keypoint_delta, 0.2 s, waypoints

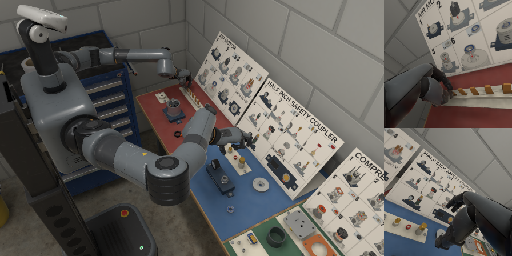R 162 863 751, 32 94 10, 91 -34 24, 78, tips 17 -1 123, 28 94 125, 6 94 125, -13 40 67. L -31 988 1280, 13 99 8, -55 14 -82, 0, tips 18 -44 121, 25 -58 122, 6 -44 75, -13 -40 67. Base. Camera 1861, 0 71 70, 100 0 0

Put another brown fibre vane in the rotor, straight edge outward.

R500500500496502499504498501t500500500i500500500m500500500r500500500 L500494499t503492497i500506498m500500500r500500499 B500500500
